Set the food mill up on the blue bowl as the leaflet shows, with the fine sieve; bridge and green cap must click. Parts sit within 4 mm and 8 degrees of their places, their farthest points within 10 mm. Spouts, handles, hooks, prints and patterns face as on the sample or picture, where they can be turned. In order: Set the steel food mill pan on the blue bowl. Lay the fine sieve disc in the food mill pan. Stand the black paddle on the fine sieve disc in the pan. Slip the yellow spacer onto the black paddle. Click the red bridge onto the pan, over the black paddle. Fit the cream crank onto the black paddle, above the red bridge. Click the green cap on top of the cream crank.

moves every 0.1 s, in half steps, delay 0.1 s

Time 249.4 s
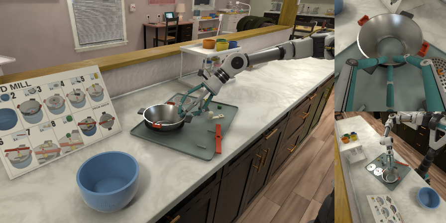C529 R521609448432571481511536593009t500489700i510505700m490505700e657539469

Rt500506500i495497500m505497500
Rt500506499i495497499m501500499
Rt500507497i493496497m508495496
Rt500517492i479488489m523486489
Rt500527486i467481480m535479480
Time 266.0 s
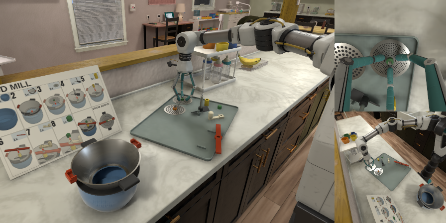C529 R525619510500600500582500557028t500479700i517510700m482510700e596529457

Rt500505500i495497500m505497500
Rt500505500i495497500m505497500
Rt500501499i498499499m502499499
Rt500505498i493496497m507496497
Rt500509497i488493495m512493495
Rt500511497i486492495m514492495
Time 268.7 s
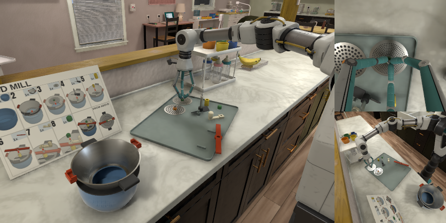C529 R524617510500600500582500557009t500486699i506504698m491507698e596528457

Ri508504501m494502501
Rt500499501i505502501m496501501
R501498496t500499501
R500508492
R499516489t500502500i499500501m502499500
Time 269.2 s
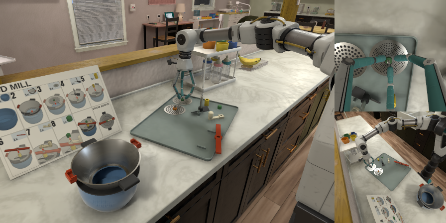C529 R524617510500600500582500557024t500481700i516509699m484510699e596528457

R499516489t500505500i497499501m504498500
Rt500505500i497498500
Rt500505500i496497500m503498500
Rt500503499i496498499m503498499
Rt500506497i492495497m508495497
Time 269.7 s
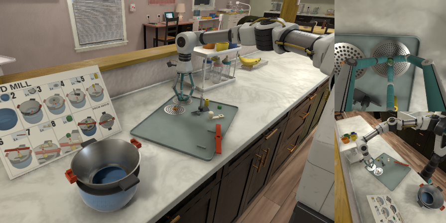C529 R524619509500600500582500557015t500487699i512507699m488508699e596529457

Rt500509496i489494495m511493495
Rt500508497m511493496
Ri490494496m511493496
hold
Rt500508498i489494496
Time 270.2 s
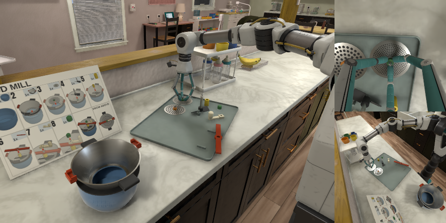C529 R524620509500600500582500557013t500487698i511506699m489507699e596529457

Rm512493496
hold
Rt500509497m512492495
R501490496
R501484496
R501476496
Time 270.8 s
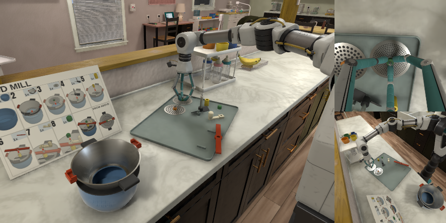C529 R524619509500600500582500557012t500488699i511506699m489507699e597529457

R499474496
R499480496
hold
hold
hold
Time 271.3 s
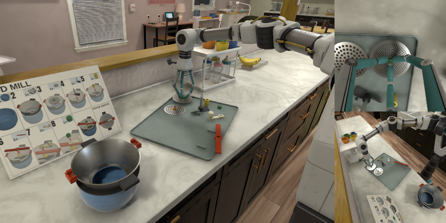C529 R524616509500600500582500557012t500488699i511506699m489507699e597528457

R500474494
R498450487
R491420466504500507500e533452501
R482400441509500513500
R475398414516500525500
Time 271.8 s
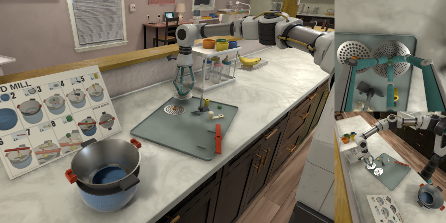C529 R523607505497600502582501557012t500488699i511506699m489507699e601521458

R470408394520500533500
R466426380522500540500
R462442372523500544500
R459454367524500547500
R458464365526500547500e578484491
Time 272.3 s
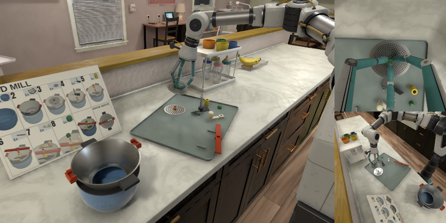C529 R514592483469593519580515558012t500488699i511506699m489507699e622512458

R458472363526498547500e561484491
R459478361525498545500
R456482356521498543500
R451484353520498539500
R448484350514498531500
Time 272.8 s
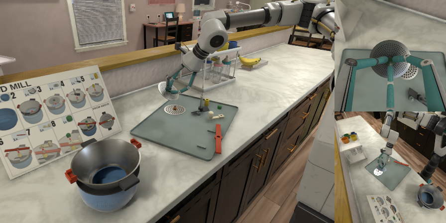C529 R504588457444577532574527562012t500488699i511506699m489507699e628509457

R444482348510498522500e419480499
R441480350505500512500
R441480352501500502500
R440478354494500492500
R440478356489500482500e360460466
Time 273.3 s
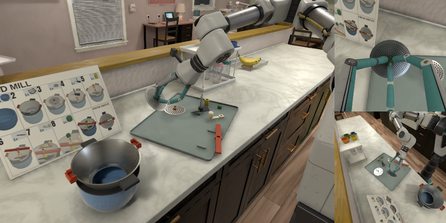C529 R493584429441573533572530563012t500488699i511506699m489507699e607504455

R440476362484500470500
R441476364480500463500
R442476369475500457500
R443478373473500457500
R442478375472500454500
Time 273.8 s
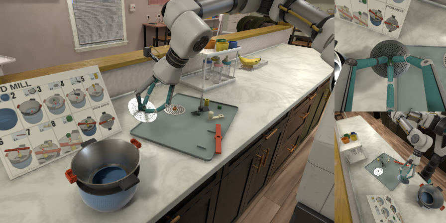C529 R484582405460588524578520559012t500488699i511506699m489507699e579498445

R442480377472498454500
R440482376472498454500
R441486375473498457500
R438488368476500462500
R439492364478500467500
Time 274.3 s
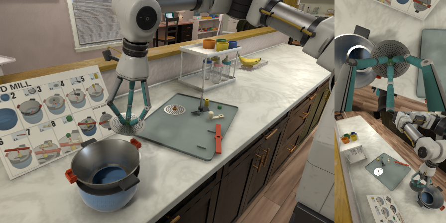C529 R474579378491600505582504557012t500488699i511506699m489507699e554502428

R445502367484500475500t500508498i488494496m512491495
R452512380490500483500
R467532413494500492500
R480548446
R493562475
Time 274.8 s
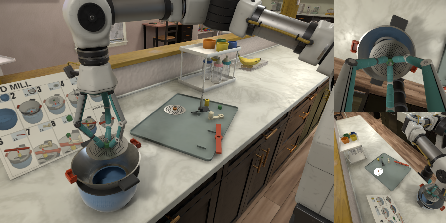C529 R467585359502600499582499557012t500487699i511506699m489506699e539508412

R497562489
R499546496
hold
hold
hold
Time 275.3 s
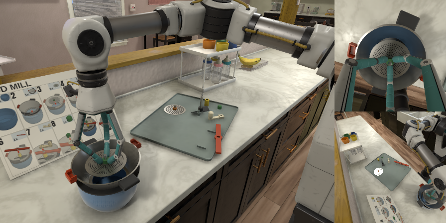C529 R467592358501600499582500557012t500487699i511506699m489506699e538513412

hold
R502498499
R502500499e501492498
R504508499e503498503
R508518500501500502500
R506532500501500504500
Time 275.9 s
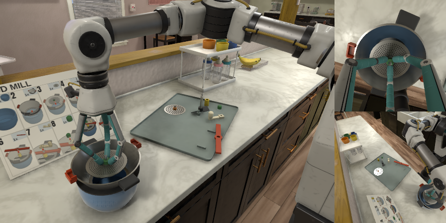C529 R467594358501600499582500557012t500487699i511506699m489506699e538512412

R504540499
R503546497
R501546496
R501544496
R501536498
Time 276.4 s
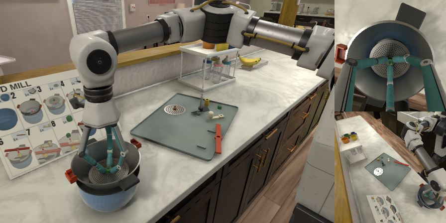C529 R467602358499600499582501557012t500487699i511506699m489506699e538516413

R501524496
Rm513493495
hold
hold
Rt500506498i491495497m509494496
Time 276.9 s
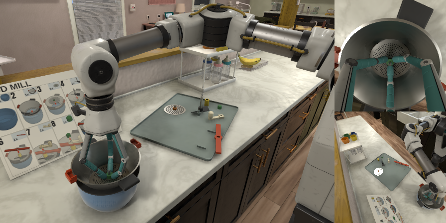C529 R468605358499600499582501557015t500486699i512506699m488507699e537518413

Rt500502499i497498499m503498499
Rt500499500i501500500m499500500
Rt500499500i501501500m499501500
Rt500498500i501501500m498501500
Rt500498500i502502500m498501500
Rt500496500i504503500m497502500
Rt500497500
R501498498i503502500m498501500
Ri502501500
hold
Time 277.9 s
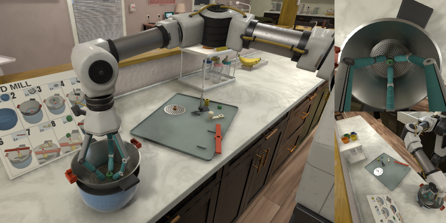C529 R467605358499600499582501557025t500481699i517509699m484510699e537518413

R501496498i500500501
R501494498i499499500
hold
Ri500500499
Rt500499500i501501500
Ri501501501m499500501
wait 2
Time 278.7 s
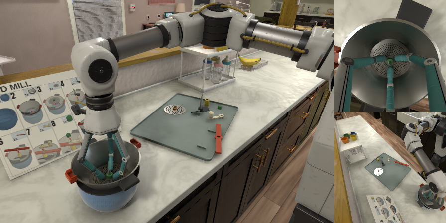C529 R467605358499600499582501557026t500480699i517510700m483510700e538518413

hold
hold
R501500498
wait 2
R501480498
R501458498
R501430498
R502414499
R502408499
R505414506
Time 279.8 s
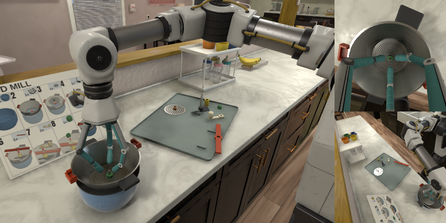C529 R468593359499600499582501557026t500480699i517510700m483510700e539512413

R515430527
R528448556501500502500
R543462588505502510500
R558472608510502517500
R565482613515504527500
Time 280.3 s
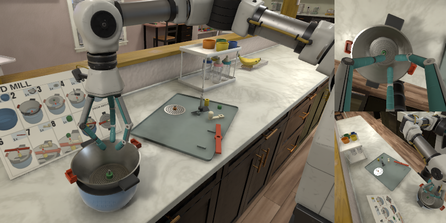C529 R472583370495600501582504556026t500480699i517510700m483510700e548505423

R567486607519504535500
R564492596522504540500
R562494589523504544500e619464572
R561496584523504544500e619468564
R561498584523504544500
